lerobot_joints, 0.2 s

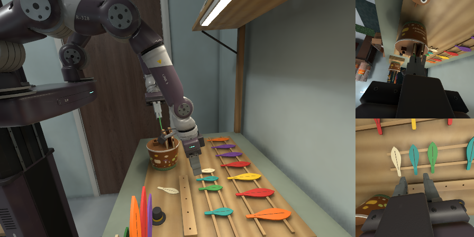R joints -9 64 20 72 -1 13 6, 538 -112 73, 17 2 -98, 8 -100 -1, 40. L joints 15 28 48 93 75 42 17, 407 131 196, 14 -63 -77, 98 22 0, 2. Torso joints 877. Base. Camera 474 -621 413, 2 96 -30, 100 -5 -6
{"right_j1.pos": -9.2, "right_j2.pos": 64.4, "right_j3.pos": 20.0, "right_j4.pos": 72.5, "right_j5.pos": -1.0, "right_j6.pos": 13.0, "right_j7.pos": 5.7, "right_grip.pos": 42, "left_j1.pos": 14.5, "left_j2.pos": 27.6, "left_j3.pos": 48.0, "left_j4.pos": 93.0, "left_j5.pos": 75.0, "left_j6.pos": 41.6, "left_j7.pos": 17.1, "left_grip.pos": 2, "t1.pos": 876.9, "forward.pos": 0.0, "left.pos": 0.0, "turn_left.pos": 0.0}

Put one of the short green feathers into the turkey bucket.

{"right_j1.pos": -9.0, "right_j2.pos": 71.0, "right_j3.pos": 15.1, "right_j4.pos": 65.1, "right_j5.pos": -0.6, "right_j6.pos": 26.2, "right_j7.pos": 8.7, "right_grip.pos": 42, "left_j1.pos": 14.5, "left_j2.pos": 27.5, "left_j3.pos": 48.0, "left_j4.pos": 93.0, "left_j5.pos": 74.9, "left_j6.pos": 41.6, "left_j7.pos": 17.2, "left_grip.pos": 0, "t1.pos": 876.5, "forward.pos": 0.0, "left.pos": 0.3, "turn_left.pos": 0.0}
